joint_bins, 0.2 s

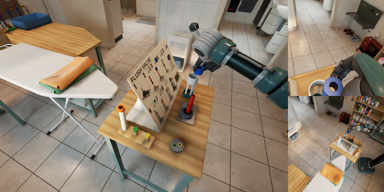R joints 84 49 -75 90 43 -93 113, 674 -301 211, 38 13 -92, 32 -95 0, 34, tips 16 19 125, 24 68 126, 6 68 126, -10 43 56, -22 41 51. Torso joints 671. Base. Head -3 45. Camera 135 -8 575, 71 -3 -70, -5 -100 0

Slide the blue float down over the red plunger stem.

127 132 128 161 130 94 163 50 128 128 128 128 128 128 128 128 128 128 128 128 128 128 128 127 128 128 128 128 128
